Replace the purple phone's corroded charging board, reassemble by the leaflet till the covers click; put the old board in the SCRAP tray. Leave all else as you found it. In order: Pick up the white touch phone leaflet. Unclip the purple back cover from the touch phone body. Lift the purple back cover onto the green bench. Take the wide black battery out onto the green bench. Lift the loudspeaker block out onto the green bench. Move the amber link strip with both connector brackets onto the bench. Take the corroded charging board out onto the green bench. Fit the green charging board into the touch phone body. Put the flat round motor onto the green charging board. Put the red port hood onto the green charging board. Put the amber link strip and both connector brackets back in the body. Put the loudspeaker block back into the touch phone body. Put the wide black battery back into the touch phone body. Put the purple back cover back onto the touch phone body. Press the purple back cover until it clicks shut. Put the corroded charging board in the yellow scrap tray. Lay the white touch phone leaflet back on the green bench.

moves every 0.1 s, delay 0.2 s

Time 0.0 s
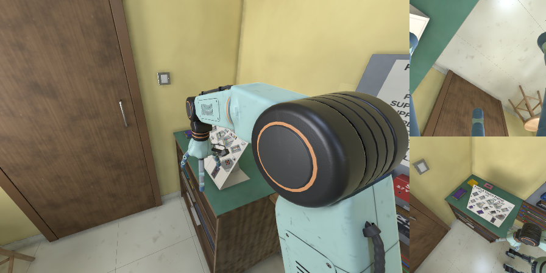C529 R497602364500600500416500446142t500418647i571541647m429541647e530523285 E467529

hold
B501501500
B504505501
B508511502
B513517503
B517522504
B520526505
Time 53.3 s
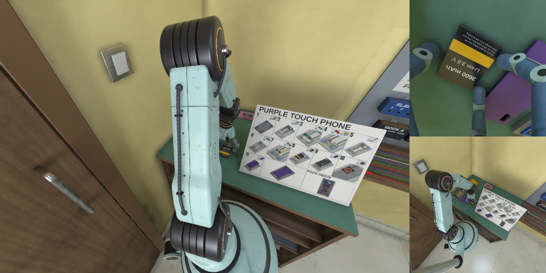C543 R523646384499600500409499542066t500443647i528518647m472518647e497522329 E403543

hold
hold
R500494500
R500488500
R500485500
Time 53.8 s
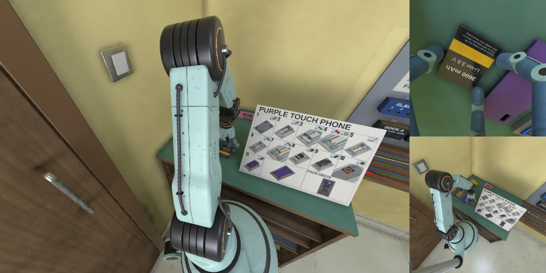C543 R523646384499600500409499542064t500447647i529517647m471517647e497522328 E403543

R500486499
R500491500
hold
hold
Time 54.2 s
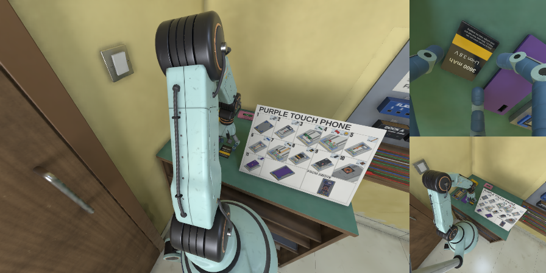C543 R524640384499600500409499543064t500447647i529517647m471517647e496520325 E403543

hold
R494500501501493502500t500511497i499499485m501499486
R487500503502485503500t500512496
R480500504502483503500t500511494i499499489m502499489
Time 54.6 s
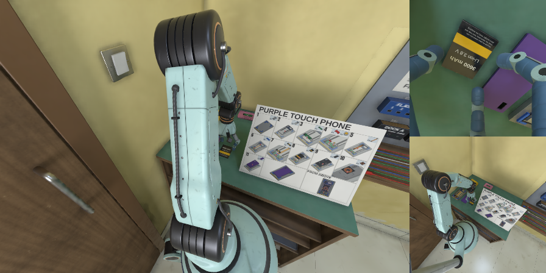C543 R522639384498600501408498539060t500450646i527516644m472516643e496520325 E403543

R474500505502483503500t500510492i494496497m506497497
R466500506502483503500t500513490i489493499m511494499
R460500508503483503500t500511493i489494500m511494500
R456499509503483503500t500507496i495497500m505497500
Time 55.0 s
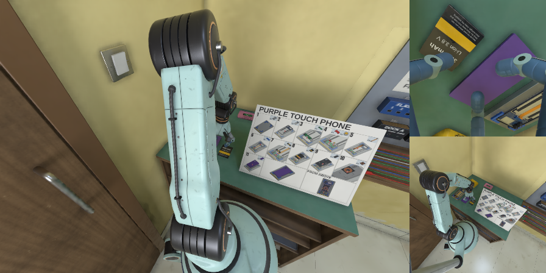C543 R513639386494600502402494517044t500464638i523514633m477514633e492520324 E403543

R454499509503483503500t500505499i496498500m504498500
R453500509504483503500t500504500
R453500509504483503500t500504500
R457499509504483503500t500507500
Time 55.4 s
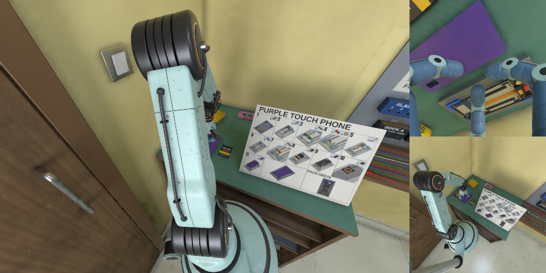C543 R494639390490599504401490491024t500475633i515509633m485509633e484520323 E403543

R462499508504483503500
R469500506505483503500t500505500
R476500505505483503500t500502499i497498498m503498498
R483500504505483502500t500502500i501500500m500499500
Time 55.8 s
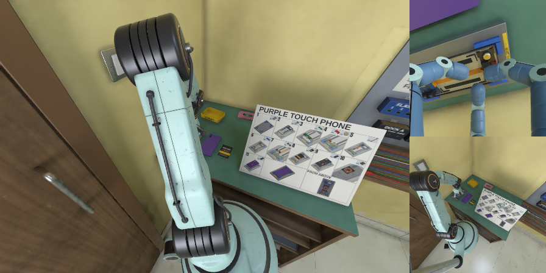C543 R475639394484598507408488462017t500482633i514508633m486508633e479521323 E403543

R489500503505485502500t500501500i501500500m499500500
R494500501503491501500
R498500500501496501500
hold
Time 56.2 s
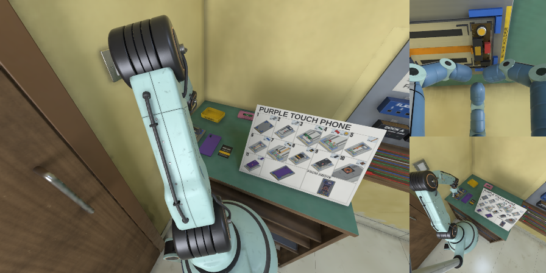C543 R469639395480598510418489444015t500484633i514508632m486508632e478522323 E403543

hold
R501507500
R501514500
R500516500
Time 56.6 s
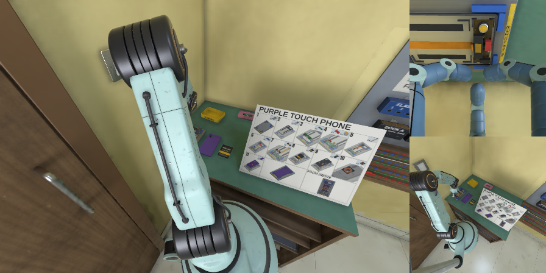C543 R469640395480597510419489442016t500484633i514508632m486508633e478522324 E403543

R500513499
R500507499
hold
R500500500
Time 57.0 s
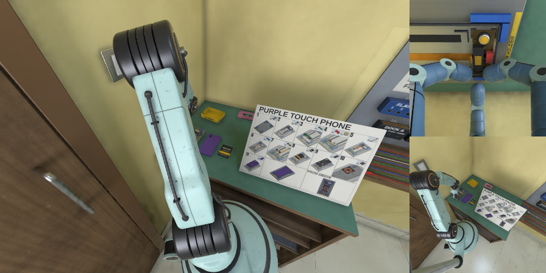C543 R469645395480597510419489442016t500484633i514508632m486508633e478524327 E403543

hold
Rt500505500i496498500m504498500
hold
Rt500505500i496498500m504498500
Rt500500499i501500500m504498500
Rt500499499i501499499m504498500
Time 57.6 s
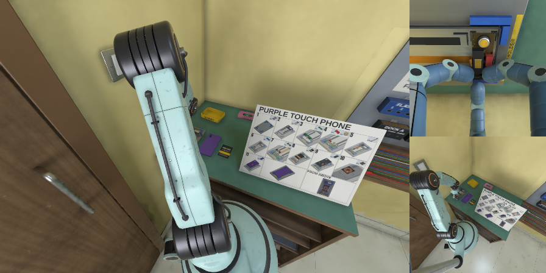C543 R469645395480597510419489442010t500487634i512508633m489506633e478524327 E403543

Rm504497500
Rm504497500
Rt500502499i499499499m501499499
Ri498499499m501500498
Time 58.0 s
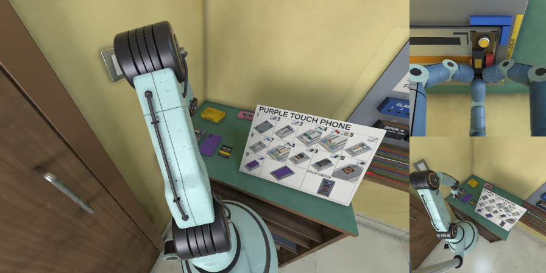C543 R469646395480597510419489442008t500486633i513507632m494503633e478524327 E403543

R500497500
R500494500t500502499
R500492500i498498499
R500493500
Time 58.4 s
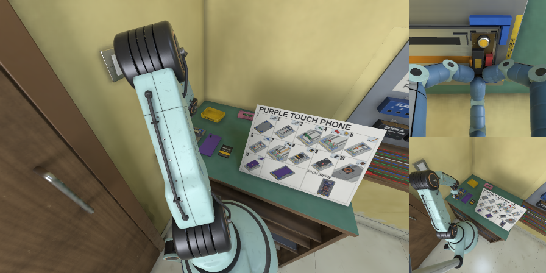C543 R469645395480597510419489442007t500487633i513508632m495503631e478523326 E403543

R500495501
hold
R500500500
hold
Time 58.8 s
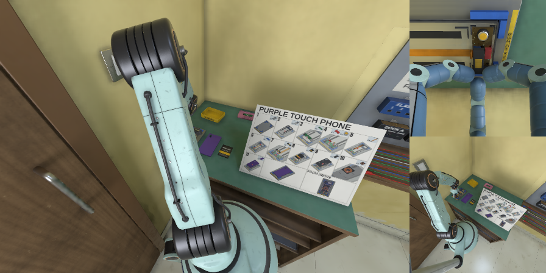C543 R469642395480597510419489442007t500487633i512508633m495503631e478523325 E403543

R500500499
R498498495
R495497490
R491498482
R488499474
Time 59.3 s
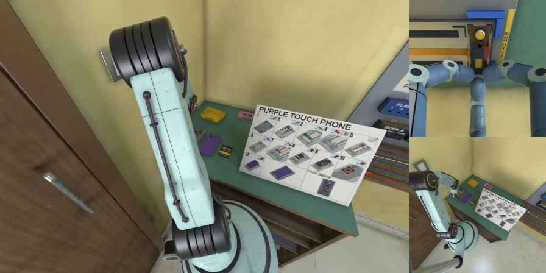C543 R468642392480597510419489442007t500487633i512508633m495503631e477522323 E403543

R486502468500499500500
R485506466
R488512473
R492517481499500500500
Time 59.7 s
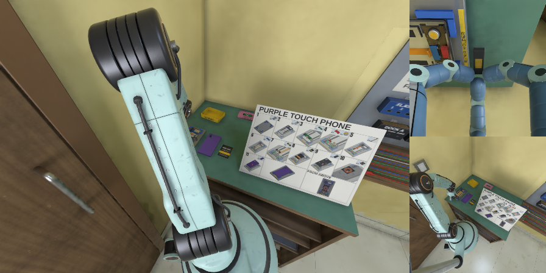C543 R462643380480597510420489442007t500487633i512508633m495503631e475519314 E403543

R496517490
R499513497
R500507500
hold
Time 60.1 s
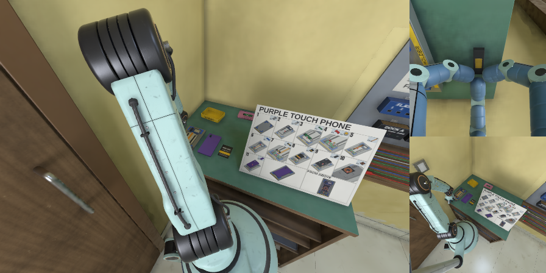C543 R460649375480598509420489442007t500487633i512508633m495503631e473520316 E403543

hold
Ri499498499
Rt500501500i500499500
Rt500499500i501501500m499501500
Rt500498500i502501500m498501500
hold
Ri499499500m494503501
hold
Ri499499500
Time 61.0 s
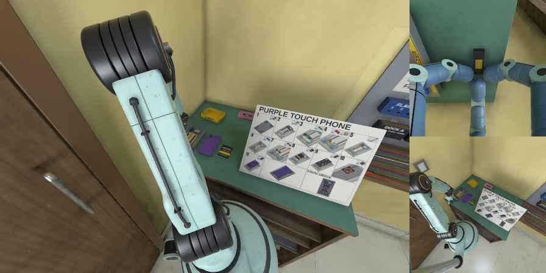C543 R460650375480597509420489442011t500485633i514509633m492505631e473520316 E403543

Rm498501501
hold
R500499500m499501501
R500495500
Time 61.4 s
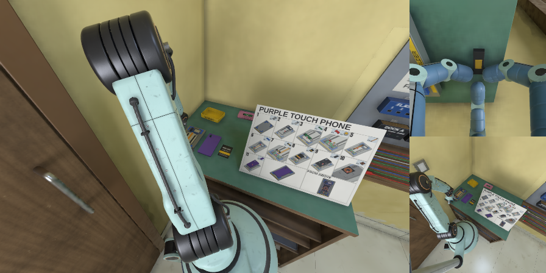C543 R460650375480597509420489442013t500485633i513508633m488507632e473520316 E403543

R500490500
R500486500
R500485500
R500490500
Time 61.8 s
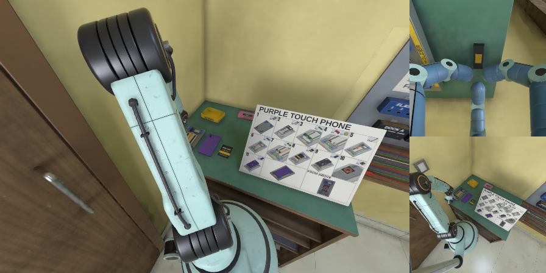C543 R460646375480597509420489442013t500485633i513508633m488507633e474518313 E403543

hold
hold
hold
R501497502500505500500
R503494504499511500500
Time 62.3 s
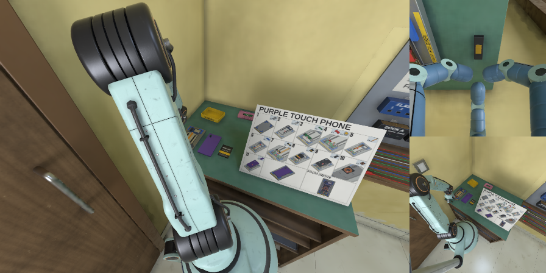C543 R460643375480597509420489442013t500485633i513508633m488507633e474518311 E403543

R506494509497518501500
R509497515496523501500
R511499520496526501500
R513499522496527500500
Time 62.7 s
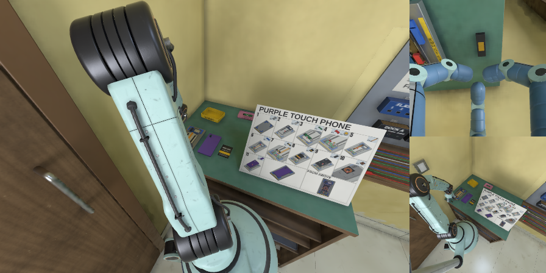C543 R462641378481598510410486459013t500485633i513508633m488507633e475518312 E403543

R516499525496527500500
R517498529496527499500
R518498531496527499500
R518499531496526499500
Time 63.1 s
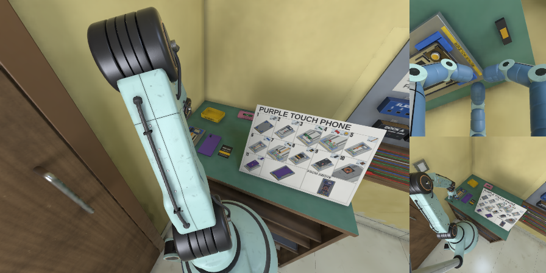C543 R468641388485598511401485499013t500485633i513508633m488507633e477520319 E403543

R518499529495526498500
R516499528495527498500
R514498525495527497500
R513498522495527497500
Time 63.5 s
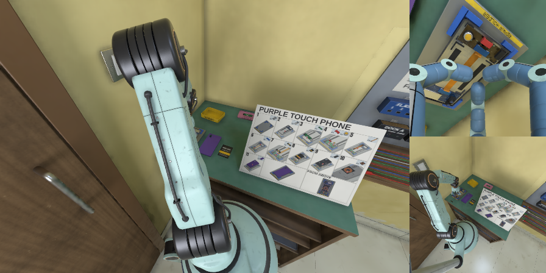C543 R476640401491599508408488539013t500485633i513508633m488507633e479525329 E403543

R510499518495526497500
R508500515495525497500
R506500511497519497500
R505500508498511498500
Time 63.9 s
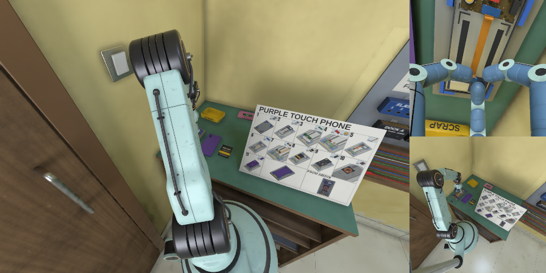C543 R481640410497600502431497572013t500485633i513508633m488507633e480530337 E403543

R503500504499505499500
R501500502
hold
hold
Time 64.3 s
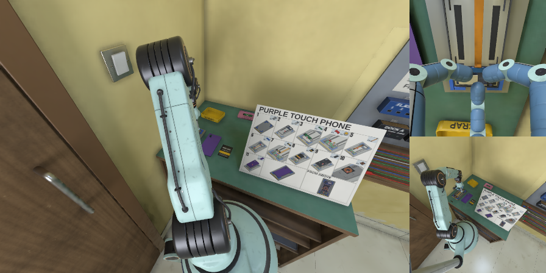C543 R483640413500600500443500582013t500485633i513508633m488507633e480531339 E403543

R500507500
R500514500
R500516500
R500513500500501500500
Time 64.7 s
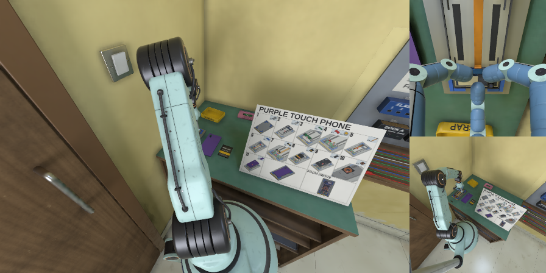C543 R483644413500600500442501582013t500485633i513508633m488507633e480532341 E403543

R500507500
hold
hold
Rt500505500i496497500m504497500
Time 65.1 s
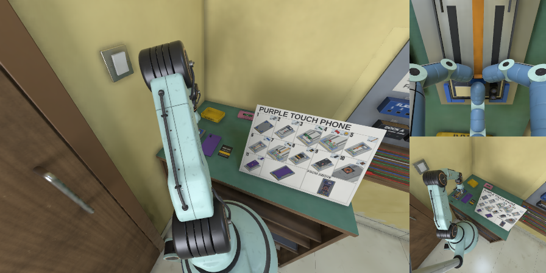C543 R483646413500600500443500582013t500485633i513508633m488507633e480534342 E403543

hold
Rt500505500i496497500m505497500
Rt500505500i495497500m505497500
Rt500505500i495498500m505497500
Rt500501499i499500499m501500499
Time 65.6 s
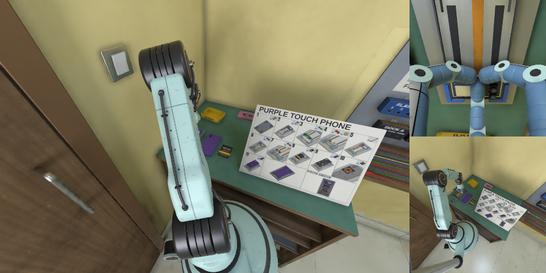C543 R483646413500600500443500582002t500491633i508504633m493504633e480534342 E403543

Rt500501498i498499497m502499497
R500499501498500501500
R500496501496500502500
R500496500497500502500m502499499
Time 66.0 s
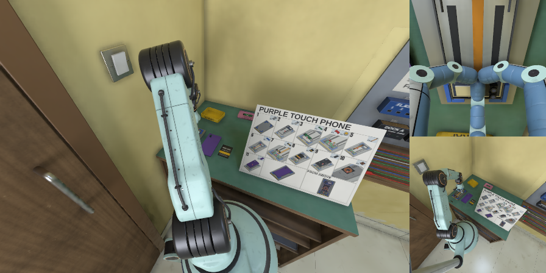C543 R483646413500600499443501582002t500491633i508505633m493504633e480534342 E403543

R500495500
R500494500
R500495500
R500497500
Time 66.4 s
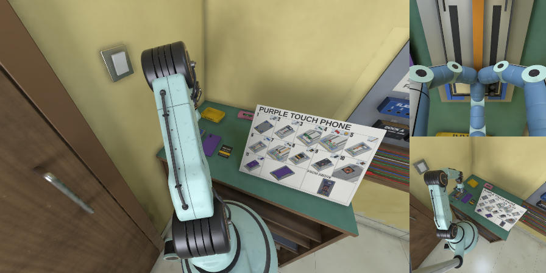C543 R483644413498600496443502582002t500491633i508505633m493504633e481534343 E403543

hold
hold
hold
R500497500499500500500
R501494500498500500500
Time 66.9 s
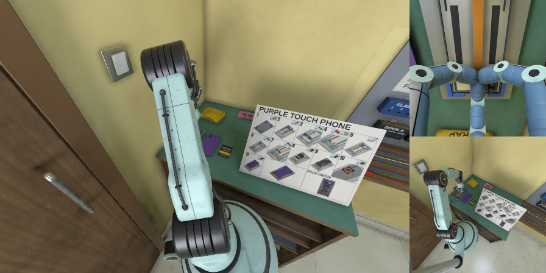C543 R483643413498600496443502582002t500491633i508505633m493504633e481534342 E403543

R505493502
R510494505
R517497509
R524499512
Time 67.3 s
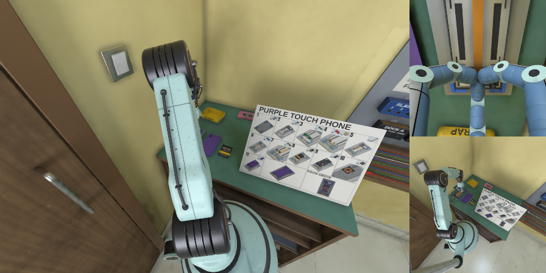C543 R485640414498600494443503582002t500491633i508505633m493504633e482534343 E403543

R533499516
R538500519
R542501520
R544501522
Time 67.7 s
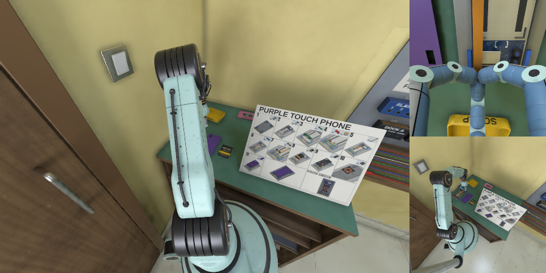C543 R498640421498600494443504582002t500491633i508505633m493504633e489537348 E403543

R545500522
R544501521
R540505519
R534510517
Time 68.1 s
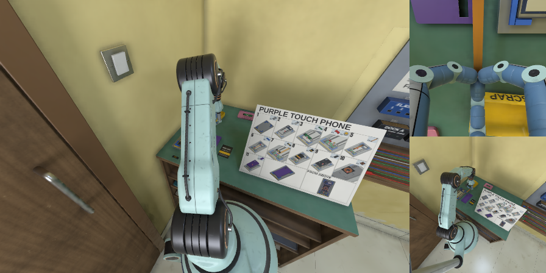C543 R520640431498600494443504582002t500491633i508505633m493504633e500545356 E403543

R525515513
R516517508
R508515503
R502512501
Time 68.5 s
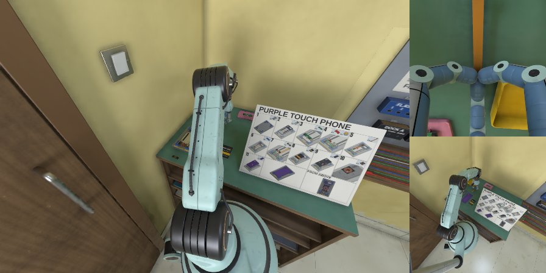C543 R530646436498600494443504582002t500491633i508505633m493504633e508553361 E403543

R499508501504500499500
R499506500506500498500
R500503499504500498500
hold
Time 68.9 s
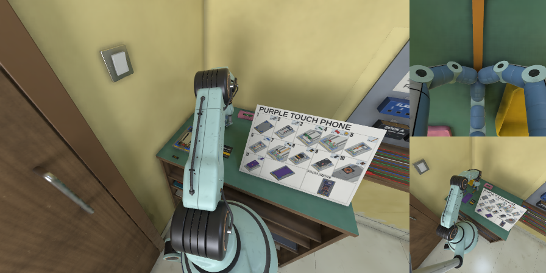C543 R530650436500600499443500582002t500491633i508505633m493504633e507553361 E403543

hold
R500500500i498499499m501499500
Rt500501500i499500500
R500499500t500499500i501501500m499501500
Rt500496500i503502500m497502500
Rt500494500i505503500m494503500
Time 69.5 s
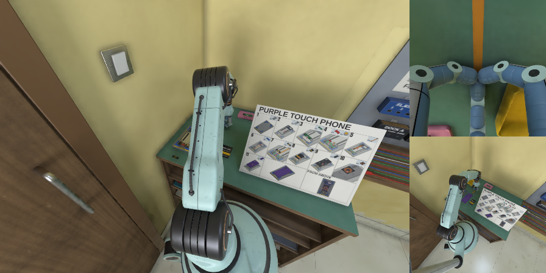C543 R530650436500600499443500582002t500491633i508505633m493504633e507552360 E403543

Ri504502500
Rt500498500i502501500m497502500
hold
hold
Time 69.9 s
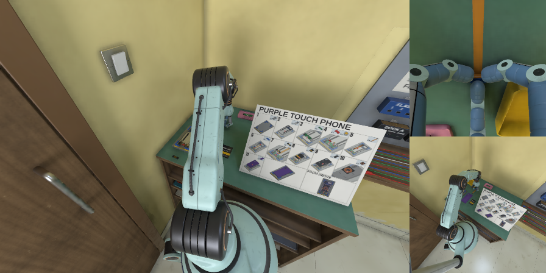C543 R530650436500600499443500582013t500485633i512507633m488507633e507552360 E403543

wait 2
R500499500
R500498500
R500495500
R500491500
R500487500
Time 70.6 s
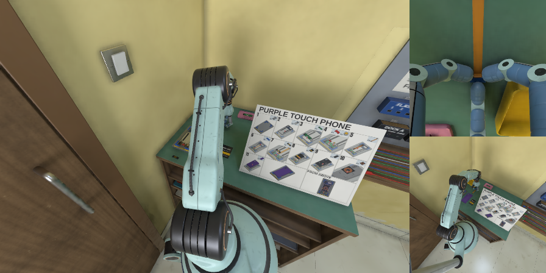C543 R530649436500600499443500582013t500485633i513507633m487508633e507552360 E403543

R500485500
R500490500
hold
hold
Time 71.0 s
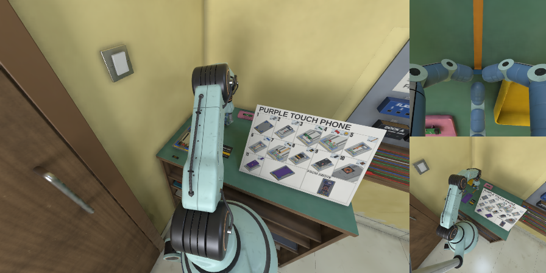C543 R530644436500600500443500582013t500485633i513507633m487508633e507549359 E403543

R496497497500498500500
R491494494500496500500
R482494488500494500500
R473497482500492500500
